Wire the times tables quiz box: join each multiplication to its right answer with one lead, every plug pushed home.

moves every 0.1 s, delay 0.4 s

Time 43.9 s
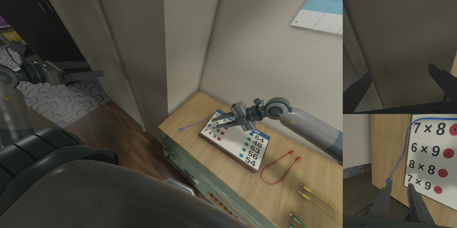C553 R557637338441578521555558439034e650588253 L410577376556536574580497441128e366621275

R445521509467513504500
R452528507473510502500
R461533504480508501500
R475533501
R486528499496502500500
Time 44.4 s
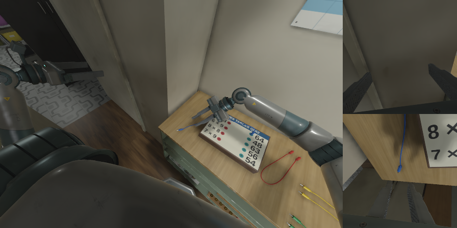C553 R531643343433574494533522408034e632594278 L410577375556536574580497441128e366621275

R494517499
R498508499
hold
hold
hold
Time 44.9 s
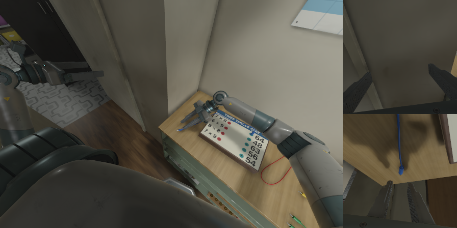C553 R517656345431570483525500403034e616601289 L410577375556536574580497441128e366621275

hold
hold
R501499498
hold
R501499498
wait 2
R498508499
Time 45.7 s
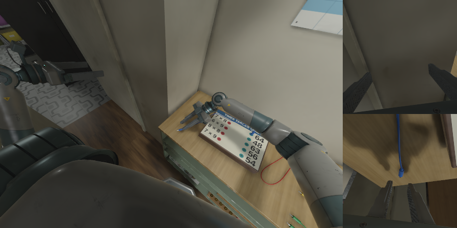C553 R517657345431571483524500403034e615603289 L410577375556536574580497441128e366621275

R496516498
R494523498
R495523498
R497518498
R499512499
hold
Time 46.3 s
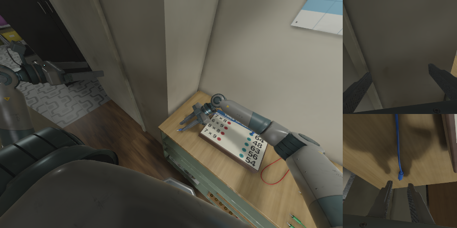C553 R516661344431571483524500403034e614604288 L410577375556536574580497441128e366621275

hold
hold
R501499499500500500466
hold
hold
